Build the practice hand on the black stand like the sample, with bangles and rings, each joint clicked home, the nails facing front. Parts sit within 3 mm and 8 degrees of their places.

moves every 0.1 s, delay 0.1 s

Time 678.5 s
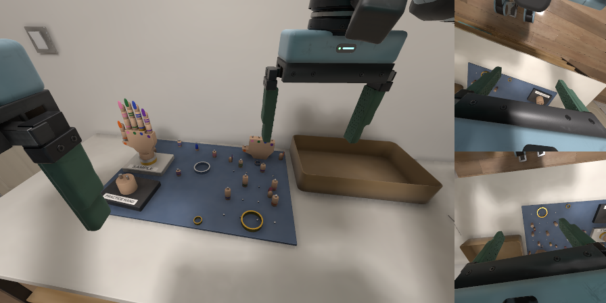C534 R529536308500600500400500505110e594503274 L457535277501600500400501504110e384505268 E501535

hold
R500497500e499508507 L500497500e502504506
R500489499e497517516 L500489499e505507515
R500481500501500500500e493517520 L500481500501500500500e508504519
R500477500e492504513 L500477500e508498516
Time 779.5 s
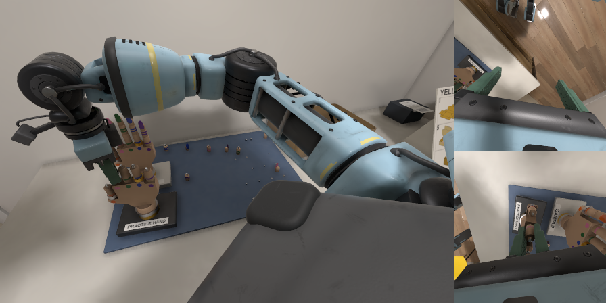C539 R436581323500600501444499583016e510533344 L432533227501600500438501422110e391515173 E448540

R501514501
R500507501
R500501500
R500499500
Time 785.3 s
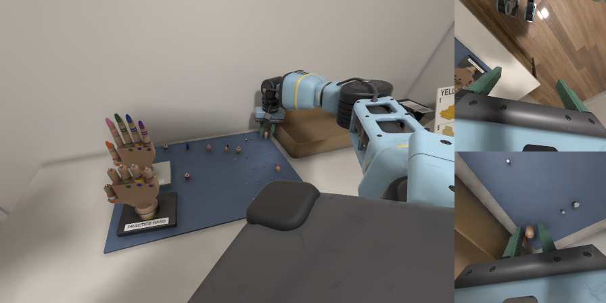C540 R545620416501600501400501509031e578548348 L432533227501600500438501422110e391515173 E448540

R499500500500500500469
R500500500
hold
hold
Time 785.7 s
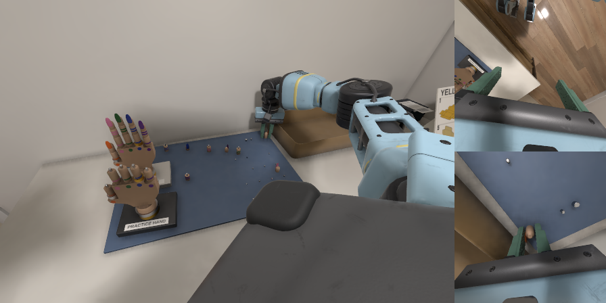C540 R545620416501600501400501509016e578548348 L432533227501600500438501422110e391515173 E448540

hold
hold
R496486499500502500500
R490473497500505500500
R477466493500508500500
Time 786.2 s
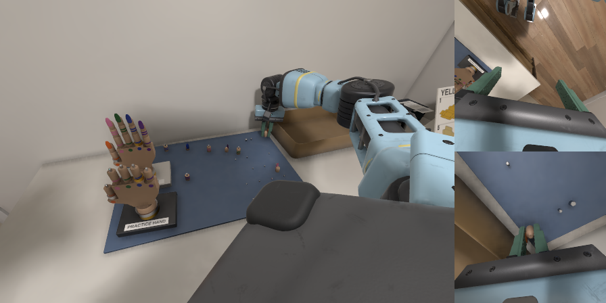C540 R544616416501600501401501511016e578548348 L432533227501600500438501422110e391515173 E448540

R465467488500510500500
R457470484500512500500
R455473482500513500500
R455475480500512500500e484489505
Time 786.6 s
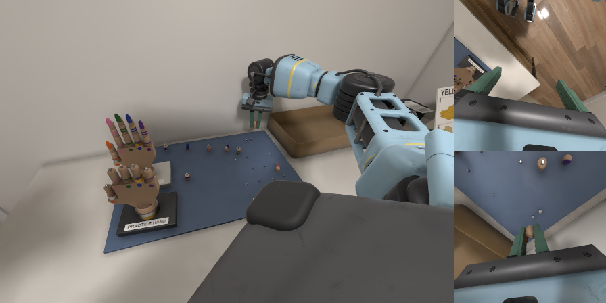C540 R528603411501600501404500527016e576545349 L432533227501600500438501422110e392515173 E448540

R454475478500512500500
R454476475500513500500
R455479474500513500500
R456480473500512501500
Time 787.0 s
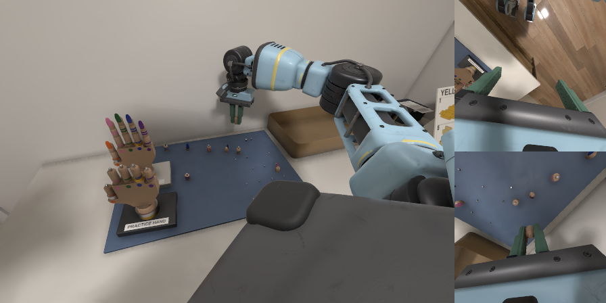C540 R508592401501600502411500545016e568541351 L432533227501600500438501422110e391515173 E448540

R456480472500512501500
R457480470500513501500
R457480468500513500500e473488501
R459482468500512500500e472488500
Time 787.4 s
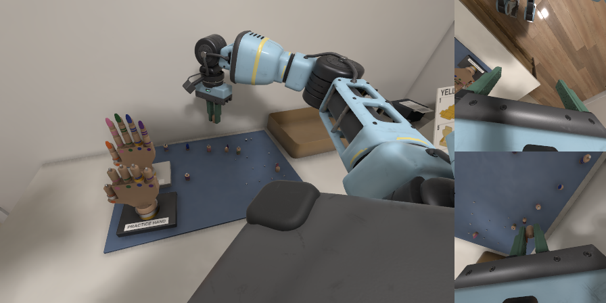C540 R489583389500600502421499561016e558538353 L432533227501600500438501422110e391515173 E448540

R459482467500512501500e472489499
R460484465500513501500e471491498
R461483464500513501500e468489497
R462484462500512500500e467489495
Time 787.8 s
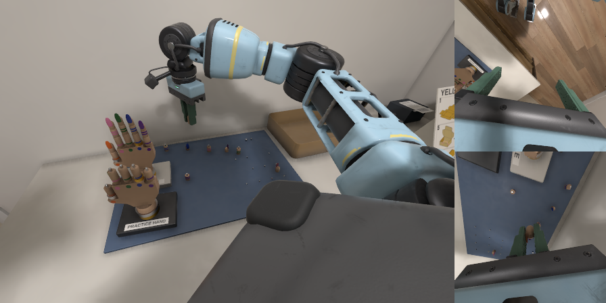C540 R470576374500600503433498575016e546533353 L432533227501600500438501422110e391515173 E448540

R463486461500512500500e468488493
R463487459500513501500
R464486458500513501500
R466489457500512501500
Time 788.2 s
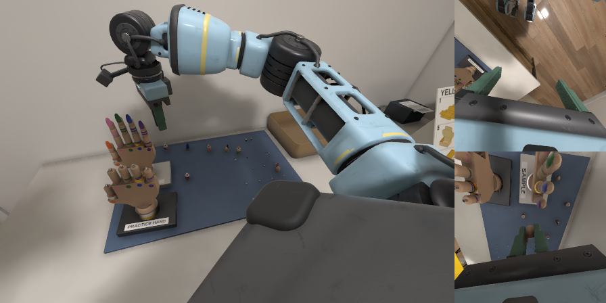C540 R454569358500600503449497586016e532528350 L432533227501600500438501422110e391515173 E448540

R467491456500512501500
R468494455500513501500
R470498453500513500500
R472505454500512500500e471495483
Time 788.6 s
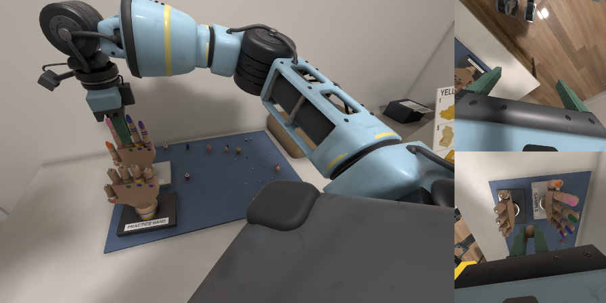C540 R439566338499600503466497594016e517524345 L432533227501600500438501422110e391515173 E448540

R477513458500511501500
R485520470500510501500
R492523483500508501500
R497516494
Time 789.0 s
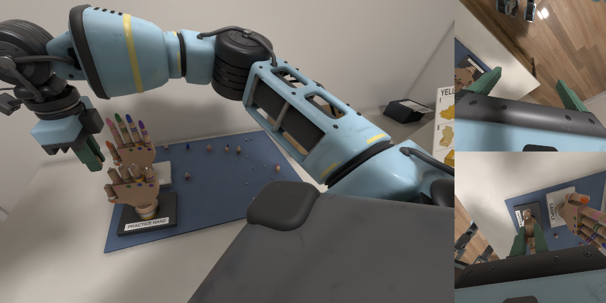C539 R430572323499600504481496598016e506524339 L432533227501600500438501422110e392515173 E448540

R500506499500501500500
R500500500
hold
R500502500
R500513500
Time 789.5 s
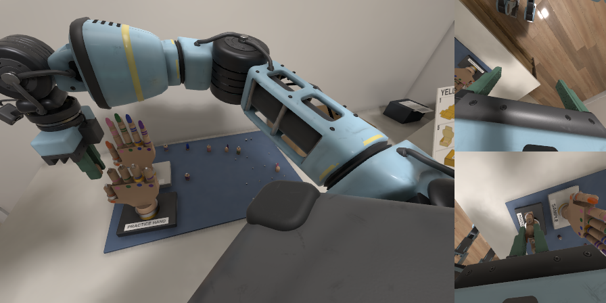C539 R430575322499600504483496598016e505526339 L432533227501600500438501422110e391515173 E448540

R500524500
R500523500
R500514500
R501506500
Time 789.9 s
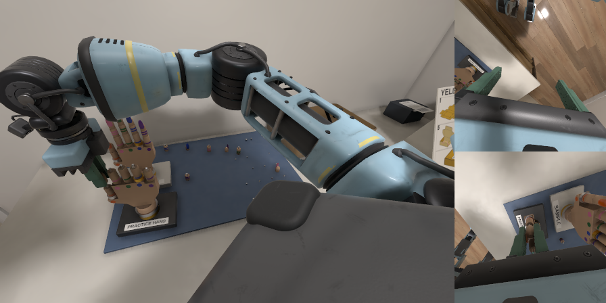C540 R430583322499600504483496598016e505529340 L432533227501600500438501422110e392515173 E448540

R501502501
R500502501
R499502502
R498502501
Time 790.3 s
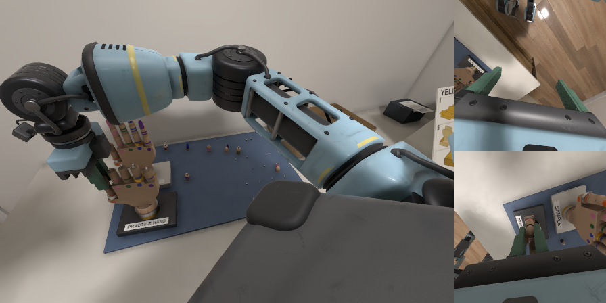C539 R430584322499600504483496598016e505530340 L432533227501600500438501422110e391515173 E448540

R498502499
R500502498
R501503498
R501506500
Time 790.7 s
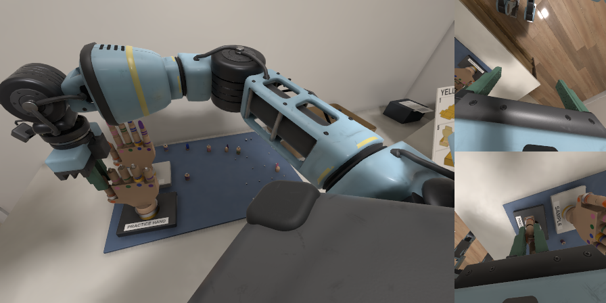C539 R430584322499600504483496598016e505530340 L432533227501600500438501422110e391515173 E448540

R500510501
hold
hold
R500508501
